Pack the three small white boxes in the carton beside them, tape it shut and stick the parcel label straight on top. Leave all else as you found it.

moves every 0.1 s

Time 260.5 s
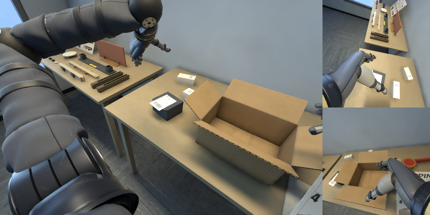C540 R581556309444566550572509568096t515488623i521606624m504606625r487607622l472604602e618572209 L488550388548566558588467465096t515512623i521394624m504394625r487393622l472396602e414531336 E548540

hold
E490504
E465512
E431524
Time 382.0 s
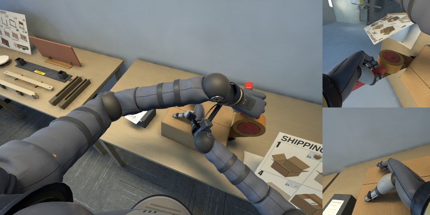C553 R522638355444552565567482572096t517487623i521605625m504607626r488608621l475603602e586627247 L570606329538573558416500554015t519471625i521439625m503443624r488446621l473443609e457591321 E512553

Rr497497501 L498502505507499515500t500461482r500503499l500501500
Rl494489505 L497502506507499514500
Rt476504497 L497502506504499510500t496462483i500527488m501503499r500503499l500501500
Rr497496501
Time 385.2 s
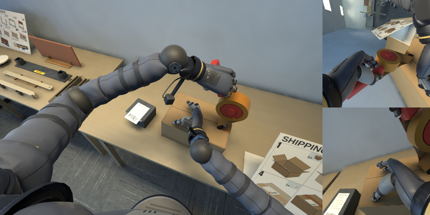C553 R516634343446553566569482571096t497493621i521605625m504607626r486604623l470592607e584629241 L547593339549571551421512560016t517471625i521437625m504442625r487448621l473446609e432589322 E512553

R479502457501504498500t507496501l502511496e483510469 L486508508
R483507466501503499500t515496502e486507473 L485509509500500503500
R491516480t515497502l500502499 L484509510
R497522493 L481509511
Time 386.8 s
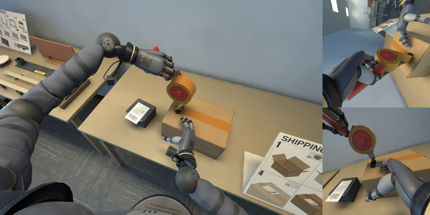C553 R510640328452553570571476567096t515488623i521605625m504607625r489608621l475605601e578633229 L499595363553570549422518560017t518471625i523436626m504442625r487448621l473446609e399589310 E512553

Rr494497501 L475507515498500498500
L483504511496500494500
Rl490498501 L488502509495500491500
Rr494496502 L490501508495499490500i496526489m501506497r501504498
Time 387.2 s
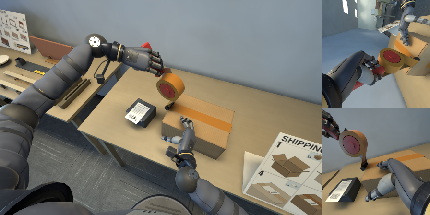C553 R510639328452553570570475567096t515488623i521605625m504607625r488608621l474606601e578633229 L491595367561566544425530558016t511472624i525441625m504441626r486442623l472443610e396591306 E512553

Rl490498501 L489504508494499490500t498460482i495520491r503512495
Rl489499500 L488508508494499490500t503460482m500505497r503515493l502507498
L486513509494499490500t505460483i502521490m500505498r502514494
L486513510494498489500
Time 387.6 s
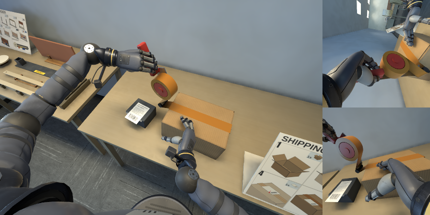C553 R510639328452553570570475566096t515488623i521605625m504607625r488607622l473605602e578633228 L486598369570560540430546554016t506473624i519443624m504441626r487442623l470441610e396596302 E512553

L487514510494498490500t506459483i500519491r501512494l502506498
L487514509494499490500t506459482i497516492r502513494
L487513509494499490500
L487514509494499490500t507458482m500503499r501511495l501504499
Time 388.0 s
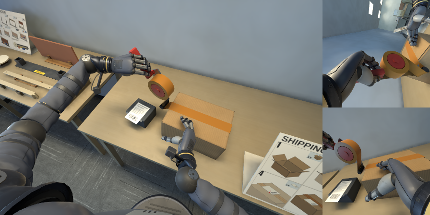C553 R510639328452553570570475566096t515488623i521605625m504607625r487607622l473605602e578633228 L480604372577552536436560548016t508474624i522444624m504442626r488442623l471442610e398601299 E512553

Rr495496500 L487514509494499490500
Rl489499499 L487514509494499489500t508458482i498518491m500504498r501511495e506508498
Rl489499499 L487513509494498489500
Rl489500499 L487514509494498490500
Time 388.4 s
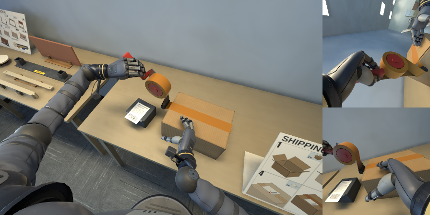C553 R510639328452553570570475566096t515488623i521605625m504607625r487607621l473605602e578633228 L474609376584543534446573542016t508473624i516443624m504442626r487443623l471443610e401605298 E512553

Rl490500499 L487514508494499490500t509458482i504520491e515510500
Rr495496502l490500499 L488513508494499490500e517511501
Rl490500499 L494508505e512508501
Rl491501499 L499503503498500498500t510458482l501503499
